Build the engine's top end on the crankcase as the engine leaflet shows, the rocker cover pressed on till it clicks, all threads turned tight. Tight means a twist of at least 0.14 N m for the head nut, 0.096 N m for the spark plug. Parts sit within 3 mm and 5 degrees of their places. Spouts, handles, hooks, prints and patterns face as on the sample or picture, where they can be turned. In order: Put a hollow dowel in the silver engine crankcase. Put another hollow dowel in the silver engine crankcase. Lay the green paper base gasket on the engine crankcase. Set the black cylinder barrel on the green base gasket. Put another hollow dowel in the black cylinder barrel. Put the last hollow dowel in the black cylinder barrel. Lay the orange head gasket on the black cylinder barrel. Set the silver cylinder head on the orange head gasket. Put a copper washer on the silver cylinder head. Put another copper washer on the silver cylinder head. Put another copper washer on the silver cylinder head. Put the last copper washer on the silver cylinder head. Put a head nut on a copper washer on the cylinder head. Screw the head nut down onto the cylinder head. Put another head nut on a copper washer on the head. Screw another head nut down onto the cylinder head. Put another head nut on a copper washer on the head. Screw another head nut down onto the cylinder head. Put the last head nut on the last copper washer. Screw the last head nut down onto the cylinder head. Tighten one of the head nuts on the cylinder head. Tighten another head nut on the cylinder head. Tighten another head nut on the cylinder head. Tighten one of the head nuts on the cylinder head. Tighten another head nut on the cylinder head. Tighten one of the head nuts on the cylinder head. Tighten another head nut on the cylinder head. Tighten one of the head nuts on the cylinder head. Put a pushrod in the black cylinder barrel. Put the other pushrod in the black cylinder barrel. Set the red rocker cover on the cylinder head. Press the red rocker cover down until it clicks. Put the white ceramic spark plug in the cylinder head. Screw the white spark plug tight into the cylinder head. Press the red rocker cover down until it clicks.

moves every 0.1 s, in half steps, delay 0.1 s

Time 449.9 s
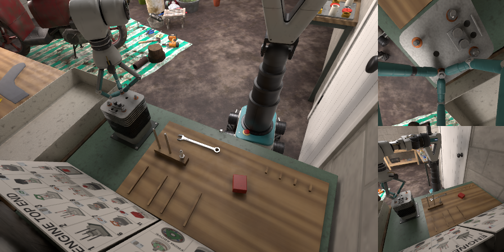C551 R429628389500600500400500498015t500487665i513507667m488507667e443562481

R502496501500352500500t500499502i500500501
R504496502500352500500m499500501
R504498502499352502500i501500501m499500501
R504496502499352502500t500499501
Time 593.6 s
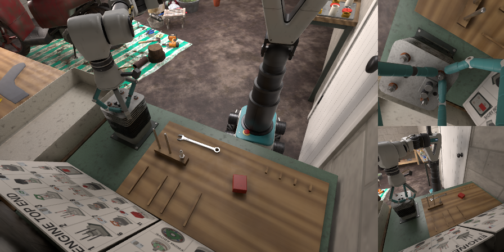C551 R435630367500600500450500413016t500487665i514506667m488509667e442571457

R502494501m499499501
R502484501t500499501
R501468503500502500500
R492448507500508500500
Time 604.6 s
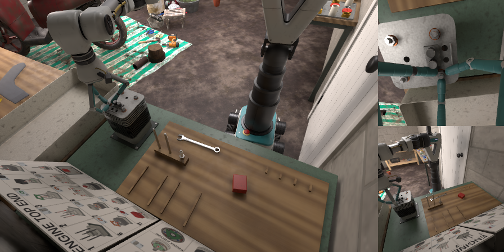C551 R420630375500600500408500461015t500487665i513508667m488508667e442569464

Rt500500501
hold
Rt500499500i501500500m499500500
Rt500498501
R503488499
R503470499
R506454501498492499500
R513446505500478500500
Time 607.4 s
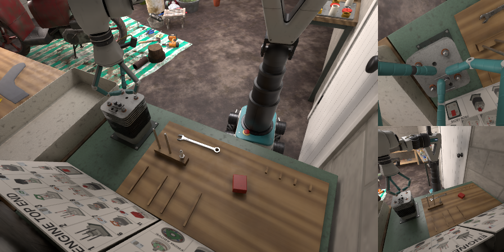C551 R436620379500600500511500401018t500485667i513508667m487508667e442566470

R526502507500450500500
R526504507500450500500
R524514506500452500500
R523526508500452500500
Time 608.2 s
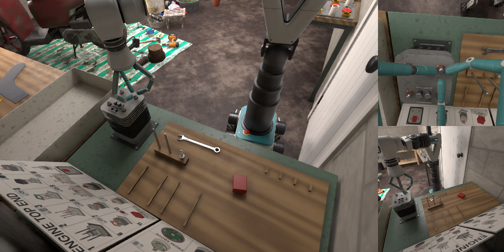C551 R443626381500600500558500418018t500485667i513508667m487508667e442566472

hold
hold
hold
Rt500502501i498499501m502498501
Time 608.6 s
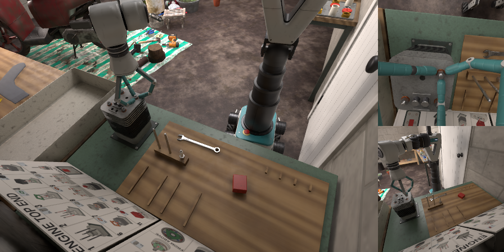C551 R443630381500600500559500419018t500485667i513508667m487508667e442566473

Rt500504501i496498501m504497501
Ri496498500m504497500
Rt500504501i496497500m504497500
Rt500505497i493496496m507496496
Rt500502500i498499500m502499500
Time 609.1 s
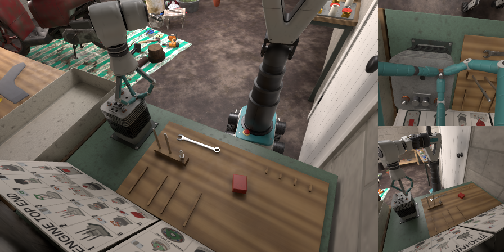C551 R443629381500600500559500419010t500489668i510506668m490506668e442566473

Rt500505497i493496496m507496496
Rt500511494i486492491m514491491
Rt500501500i497498499m503498499
Rt500506497i489494493m511493494
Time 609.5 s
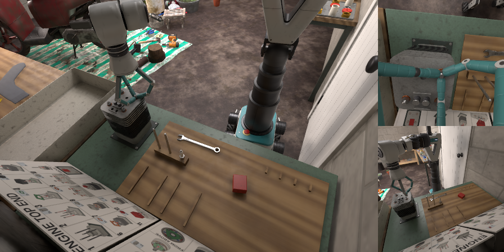C551 R442629381499600500559500419006t500493663i508505669m491506666e442566473

Rt500512494i481489485m519489489
Rt500516490i477487481m522487485
R506504501501504498500
R506504501499522497500m521487488
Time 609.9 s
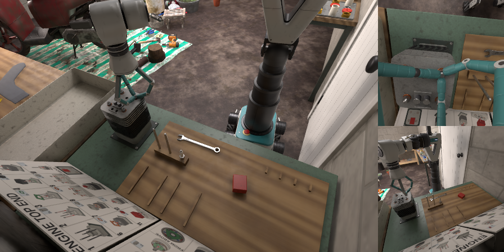C551 R442629381499600500559501419004t500493662i508505669m494505663e442566473

R506504501499542497500t500515492m518488490e500492504
R506504501499560497500
R506504501501568498500m518488490
R506504501501570498500
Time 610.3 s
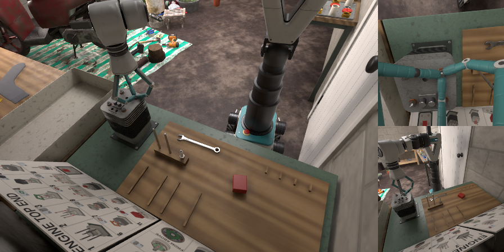C551 R442629381499600500540500408004t500493662i509504669m494505663e442566473

R507504499501572498500
R507504499499572497500
R507504499498570499500
R507504499500552500500m516486490
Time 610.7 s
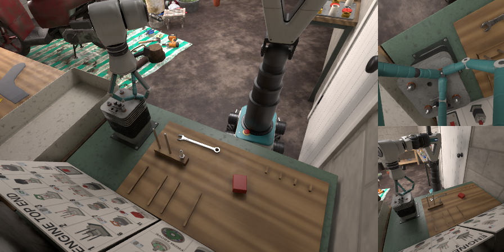C551 R442629382500600500503500400004t500493662i509504670m495507663e442566473

R505504498501530498500i475488479
Rm516485490
Ri474489479
hold
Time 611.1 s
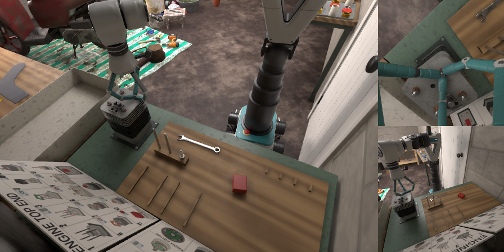C551 R442629382500600500486500401004t500493662i510503669m495506663e442566473

Ri475488480m518487489
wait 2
Rt500508496i486493491m509493495
Rt500499500i499500500m500500501
Ri500500501
Rt500498500i501501501m499501501
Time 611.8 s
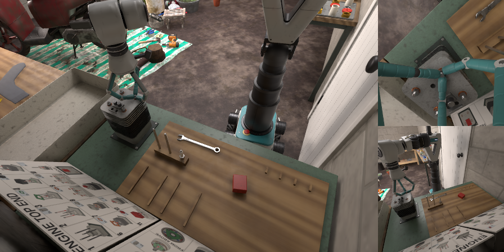C551 R442629382500600500485500401005t500492663i510503669m495505663e442566473

Rt500498500i502501501m498502501
Rt500498500i502502501m498502501
Rt500498500i502501500m498502502
Ri501501500m498502502
Rt500501500
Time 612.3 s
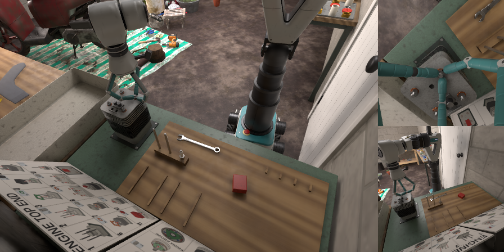C551 R443629381500600500485500401011t500489663i513505670m493507662e442566473

Rt500502500
R504500502
Rm500499500
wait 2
R504498502500484500500t500497502i505504501m498501501
R504496502500472500500t500495503i504505500m496501502
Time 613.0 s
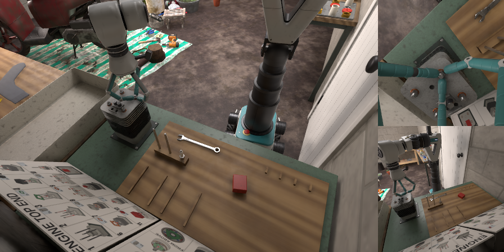C551 R443629381500600500485500401011t500490663i513505669m491508664e442566473

R504494502500470500500t500495504i504505499m495501503
R502496501499478502500t500496503i501502499
R502498501i499499499
R500502500
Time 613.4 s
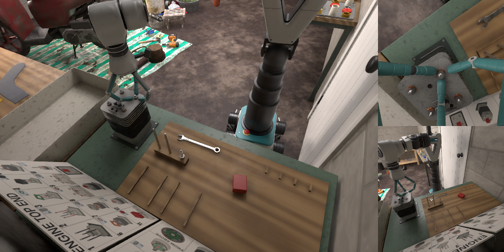C551 R443629381500600500499500400021t500484667i517510668m487508666e442566473

hold
hold
R503502499m499501501
hold
R503502499
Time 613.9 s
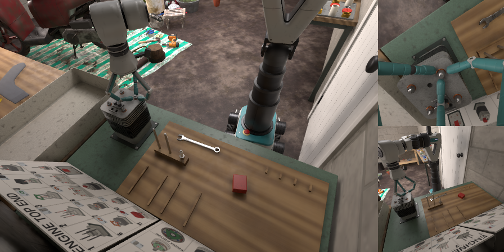C551 R443629381499600499501499400021t500483667i516509668m486508666e442565473

hold
Rt500505500i495497499m503499501
hold
Rt500505500i495498500m503499501
Rt500504500i496498500m504498500
Rt500501500i499500500m501500500
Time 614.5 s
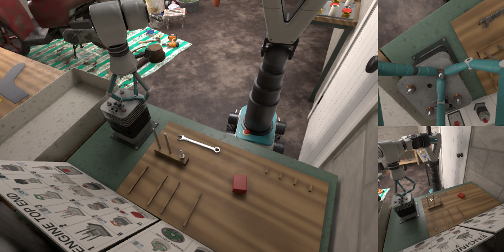C551 R443630381499600499501499400012t500488667i511506668m489506667e442566473

Rt500506496i492495495m507496496
Rt500513491i484491489m515491490
Rt500517489i479488486m519489487
R502500501501508498500t500514492
R503502499501520498500
